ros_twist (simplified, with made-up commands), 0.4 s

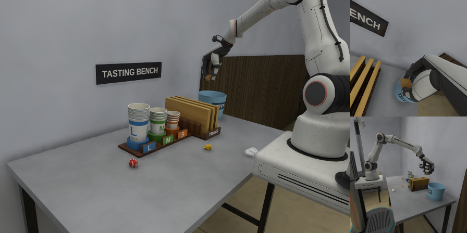R 687 -329 1070, -1 1 -100, 94 -34 -1, 23, tips 21 44 177, 34 88 178, 8 89 178, -14 57 92, -30 56 83. Base. Camera -41 828 1271, 61 -73 -31, -75 -65 7

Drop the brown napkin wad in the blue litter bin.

twist: {linear: {x: 0.065, y: -0.214, z: -0.025}, angular: {x: 0.00, y: -0.01, z: -0.08}}
gripper: {position: 0.022}
thumb: {thumb_x: 0.000, thumb_y: 0.000, thumb_z: 0.000}
index: {index_x: 0.000, index_y: 0.000, index_z: 0.000}
middle: {middle_x: 0.000, middle_y: 0.000, middle_z: 0.000}
ring: {ring_x: 0.000, ring_y: 0.000, ring_z: 0.000}
little: {little_x: 0.000, little_y: 0.000, little_z: 0.000}
cmd_vel: {linear: {x: 0.000, y: 0.000}, angular: {z: 0.000}}
